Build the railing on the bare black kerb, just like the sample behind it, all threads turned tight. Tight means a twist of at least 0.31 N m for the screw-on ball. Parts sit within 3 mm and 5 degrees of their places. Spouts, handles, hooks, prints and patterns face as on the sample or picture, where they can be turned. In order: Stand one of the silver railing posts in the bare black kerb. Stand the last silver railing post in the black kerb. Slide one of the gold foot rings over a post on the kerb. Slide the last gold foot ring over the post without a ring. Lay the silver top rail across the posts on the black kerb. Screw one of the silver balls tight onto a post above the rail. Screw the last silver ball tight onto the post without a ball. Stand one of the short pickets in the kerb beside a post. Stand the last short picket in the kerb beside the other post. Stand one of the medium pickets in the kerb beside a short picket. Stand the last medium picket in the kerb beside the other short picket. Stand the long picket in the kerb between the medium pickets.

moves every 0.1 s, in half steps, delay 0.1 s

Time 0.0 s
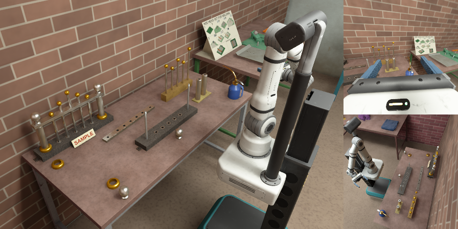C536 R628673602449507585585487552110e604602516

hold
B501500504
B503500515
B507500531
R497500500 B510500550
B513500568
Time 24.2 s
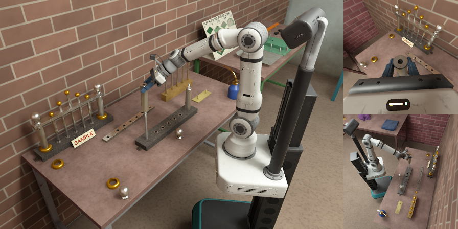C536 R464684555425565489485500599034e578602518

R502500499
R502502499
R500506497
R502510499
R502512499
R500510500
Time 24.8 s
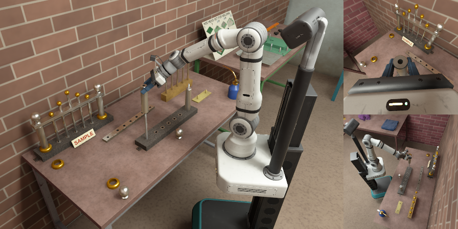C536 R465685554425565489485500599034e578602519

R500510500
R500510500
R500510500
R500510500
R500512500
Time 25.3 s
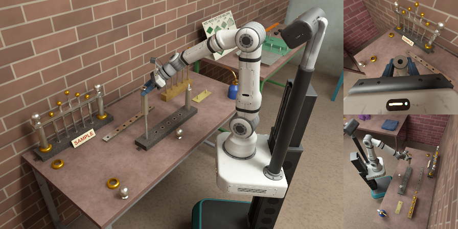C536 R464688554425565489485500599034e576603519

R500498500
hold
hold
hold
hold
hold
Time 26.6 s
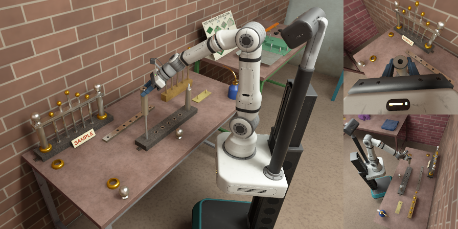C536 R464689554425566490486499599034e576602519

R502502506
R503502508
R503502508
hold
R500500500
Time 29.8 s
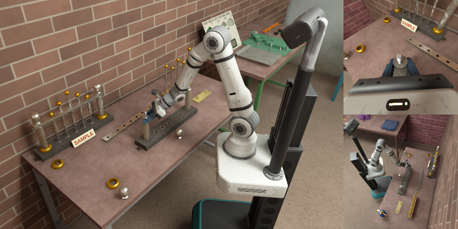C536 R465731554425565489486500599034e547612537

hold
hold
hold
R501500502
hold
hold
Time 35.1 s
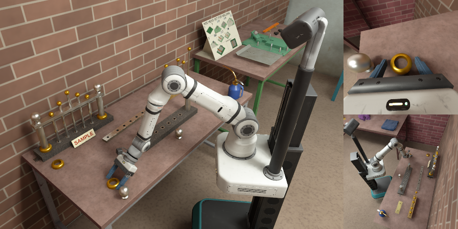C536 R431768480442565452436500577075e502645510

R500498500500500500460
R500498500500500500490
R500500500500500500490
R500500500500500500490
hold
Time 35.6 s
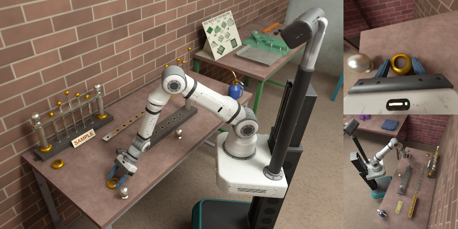C536 R431769480442565452436500577061e502645510

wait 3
R500484500500502500500
R502466503500504500500
R507438513500508500500
R511418526500510500500
R519406543500512500500
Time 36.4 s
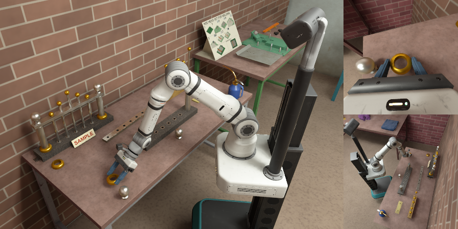C536 R432760482440565454439500579061e506640511

R525408556500514500500
R531414567500516500500
R535420573500516500500
R537426579500516500500
R538428581500514500500
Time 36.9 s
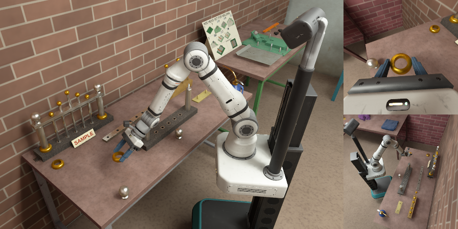C536 R440738498434565462450500587061e525622517

R537430582500514500500
R538430584500516500500
R539432582502516499500
R539432582502514499500
R539432582500514500500
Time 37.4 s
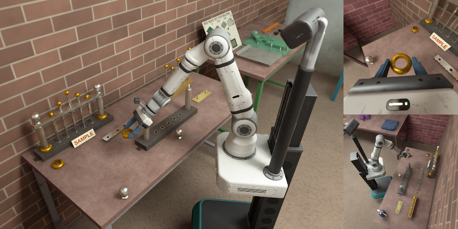C536 R450720519430565471462500592061e545611523

R541432584500516500500
R541432584500516500500
R541436584500516500500
R540450587500514500500
R540470587502514499500
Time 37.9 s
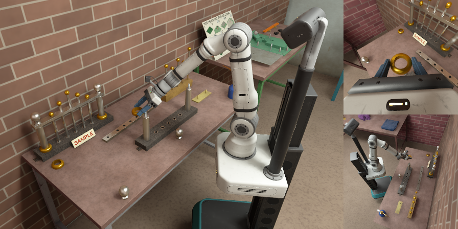C536 R460703541427565481475500597061e565604523

R534508572502514499500
R524542551500512500500
R513562528500510500500
R504562512
R501556502500504500500
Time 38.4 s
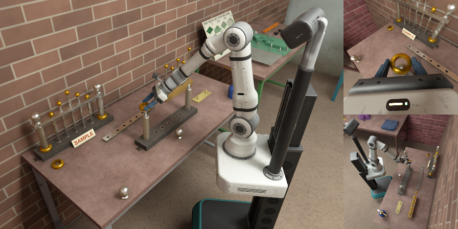C536 R467710555425565488485500599061e566605526

R500548500
R500540500
R500532500
R500520500
hold
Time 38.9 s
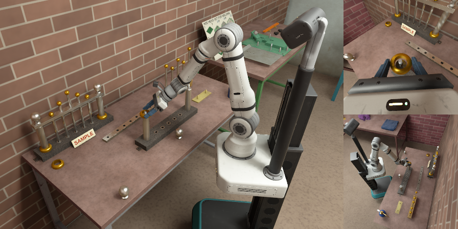C536 R467720555425565489486500599061e558607531

hold
R502498499
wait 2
R500500500
R499502498
R499506498500498500500
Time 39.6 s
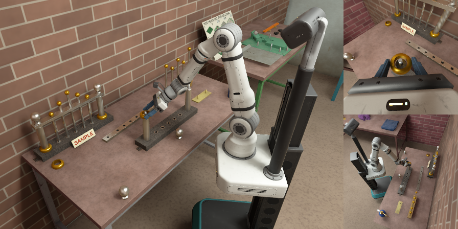C536 R467721555425565489486500599061e557608532

R499508498
R500508500
R500508500
hold
hold
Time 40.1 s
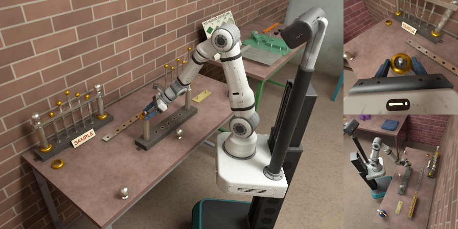C536 R467723555425565489485500599061e555608533

hold
R502514499
R500530500
R500548500
R500560500
R501566502
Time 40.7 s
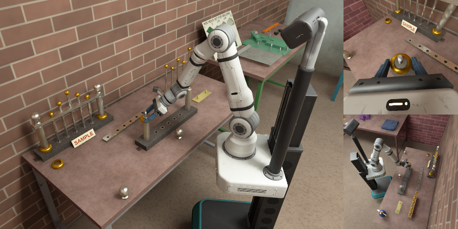C536 R466728555425565488485500599061e551611536

R500568500
R500568500
R502568499
R501566502
R501564502
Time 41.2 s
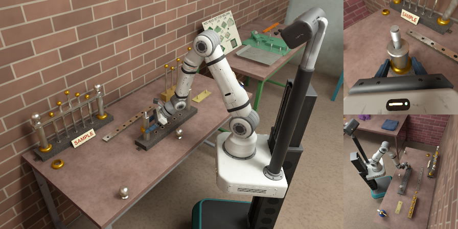C536 R467746555425565488485500599061e536620545

R500558500
R500548500
R502532499
R502520499
hold
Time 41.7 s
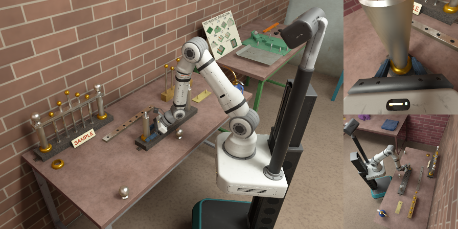C536 R467759555425565489485500599061e526630552

R500502500
hold
hold
R500500500500500500518
hold
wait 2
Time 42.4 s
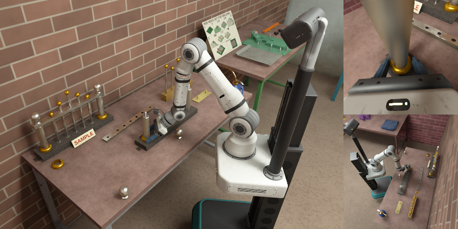C536 R467760555425565489485500599068e525631552

R500500500
hold
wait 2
R500484500
R500466500
R502436499500498500500
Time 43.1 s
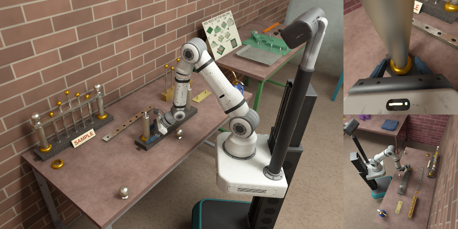C536 R466760555425565489485500599079e526631552

R502410499500496500500
R500392500500494500500
R499386498500494500500
R494386499500494500500
R489386495
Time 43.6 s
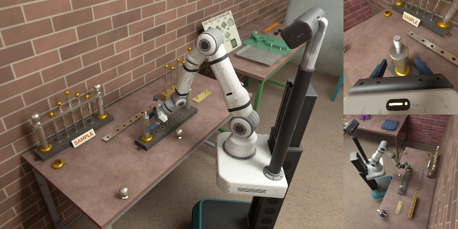C536 R467737554426565486482500598079e543615541

R473394490500496500500
R453406482498494501500
R426438472498494501500
R408472465498494501500
R398506460500494500500
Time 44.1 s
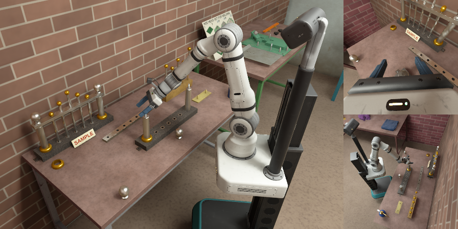C536 R457713551426565483477500597079e556608530

R396526461500494500500
R399536462
R400540461498496501500
R400542461500494503500
R400542463500494503500
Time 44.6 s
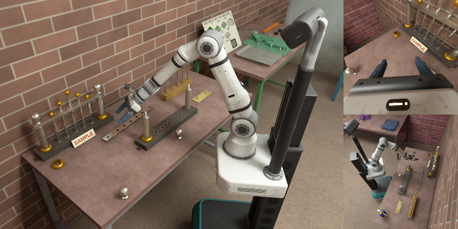C536 R431718541427565479473500596079e537616531

R400542463500494500500
R402542462500496500500
R402542462500496503500
R402542462500494503500
R400542463
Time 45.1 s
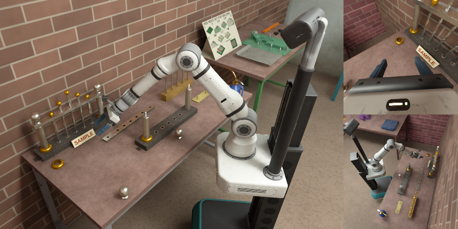C536 R406729531428565476468500595079e517631530

R400542463500496500500
R402542462498494501500
R401542465498494501500
R401546465498494501500
R403548464501496502500
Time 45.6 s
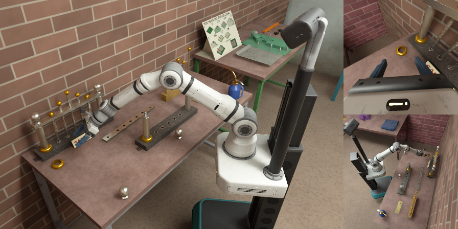C536 R380739521429564471463501593079e499652527

R410550466501496502500
R419550469500496503500
R444546481498496501500
R470536489
R489518498
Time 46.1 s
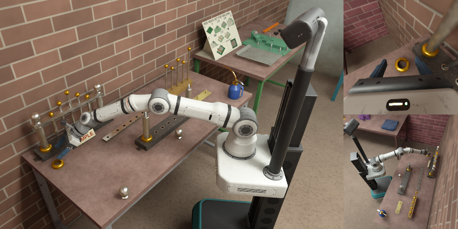C536 R359751513430564469459500591079e487683523

hold
hold
hold
R496510498
R492522496
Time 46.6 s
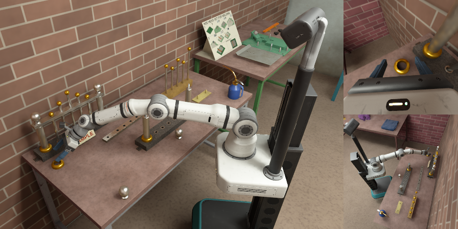C536 R357754513430564468459501591079e486688523

R491540494
R490546497
R494550499
R497546500
R500534500
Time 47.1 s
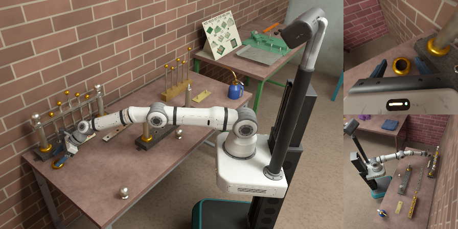C536 R355763512430564468459501591079e485700523

R502522499
hold
R501502502
hold
hold
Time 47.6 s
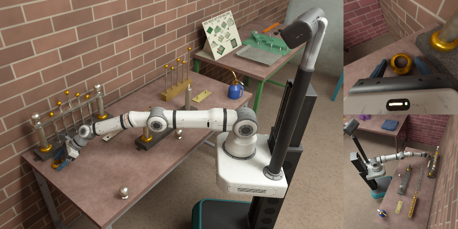C536 R355768512430564468459501591079e485705523

R500500500500500500460
R500500500501500502460
R502500499500500500460
R502498499500500500460
R500498500500500500460
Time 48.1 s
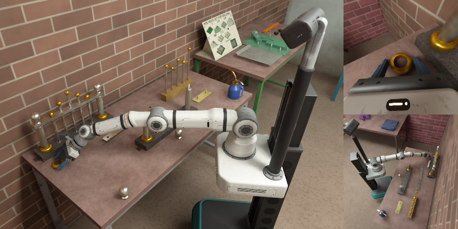C536 R355769512430564468459500591067e485705523

R500498500500500500490
R500498500500500500490
R500498500500500500490
hold
hold
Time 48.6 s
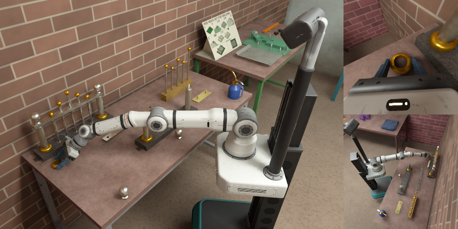C536 R355768512430564468459500591061e485705523

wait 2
R500484500
R500466500500502500500
R501436502500508500500
R507414507500512500500
R526404519500512500500
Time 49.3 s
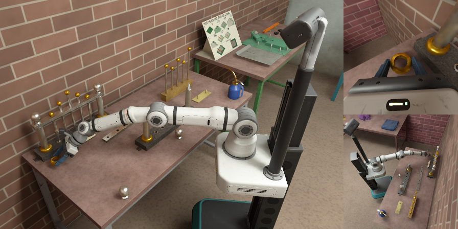C536 R355760512429564471462500593061e485698522

R549412534500514500500
R569434549500514500500
R584454558502514499500
R591470562500514497500
R593472561499514498500
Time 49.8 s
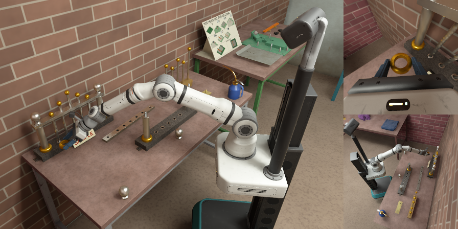C536 R370742523425563480474500597061e493663525

R593474561500514500500
R594474563502514499500
R594474563502514499500
R591474562500514500500
R591474562500514500500
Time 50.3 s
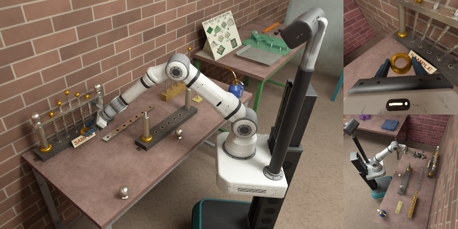C536 R394735539423564490487500599061e508641530

R591474562499514498500
R591472562499514498500
R591472562500514500500
R591474562500514500500
R591474562500514500500
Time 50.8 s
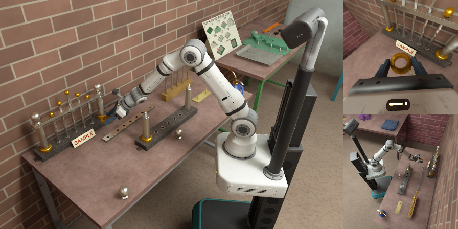C536 R418728555423564499499500600061e523626534

R591472562500514500500
R591472562500516500500
R591472562500516500500
R590472564502514499500
R591472565502514499500
